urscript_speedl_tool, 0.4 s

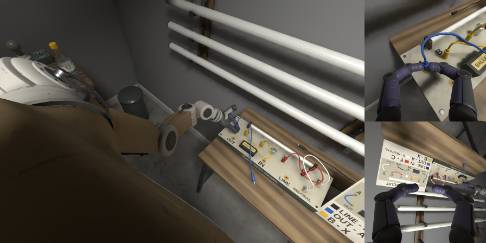R 478 438 -98, 23 77 60, -93 0 36, 25, tips 0 -21 130, 0 21 131. L 268 629 456, 79 60 13, 17 0 -99, 6, tips 0 13 130, 0 -10 131. Base. Head 46 53. Camera 1448, 0 80 60, 100 0 0

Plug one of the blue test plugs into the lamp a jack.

speedl(in_tool([0.000, 0.000, 0.000, 0.00, 0.00, 0.00]), a=5) # right
rq_move(204) # right
set_thumb([0.000, 0.000, 0.000]) # right
set_index([0.000, 0.000, 0.000]) # right
speedl(in_tool([-0.019, 0.000, 0.013, 0.00, -0.01, 0.00]), a=5) # left
rq_move(255) # left
set_thumb([0.000, -0.012, -0.009]) # left
set_index([0.000, 0.015, -0.015]) # left
set_base([0.000, 0.000, 0.000])
set_head([0.00, 0.00])
